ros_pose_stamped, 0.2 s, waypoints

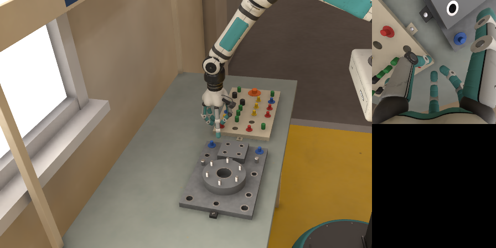R 625 -94 81, -1 -1 -100, 99 -14 0, 27, tips 0 -22 146, 106 -34 135, 13 17 146, -13 18 147, -105 -34 135. Base. Camera 438 1168 942, 20 -80 -56, -98 -19 -8
pose: {position: {x: 0.6252, y: -0.0940, z: 0.0815}, orientation: {x: 0.755, y: 0.656, z: -0.005, w: 0.001}}
gripper: {position: 0.0274}
thumb: {thumb_x: 0.0000, thumb_y: -0.0219, thumb_z: 0.1463}
index: {index_x: 0.1058, index_y: -0.0344, index_z: 0.1351}
middle: {middle_x: 0.0127, middle_y: 0.0172, middle_z: 0.1461}
ring: {ring_x: -0.0127, ring_y: 0.0179, ring_z: 0.1465}
little: {little_x: -0.1051, little_y: -0.0340, little_z: 0.1353}
base: {forward: 0.0000, left: 0.0000, turn_left: 0.000}

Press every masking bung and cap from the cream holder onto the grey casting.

pose: {position: {x: 0.6177, y: -0.1427, z: 0.0823}, orientation: {x: 0.752, y: 0.659, z: -0.007, w: 0.002}}
gripper: {position: 0.0287}
thumb: {thumb_x: 0.0000, thumb_y: -0.0216, thumb_z: 0.1464}
index: {index_x: 0.1117, index_y: -0.0362, index_z: 0.1306}
middle: {middle_x: 0.0130, middle_y: 0.0180, middle_z: 0.1462}
ring: {ring_x: -0.0124, ring_y: 0.0177, ring_z: 0.1467}
little: {little_x: -0.1114, little_y: -0.0364, little_z: 0.1300}
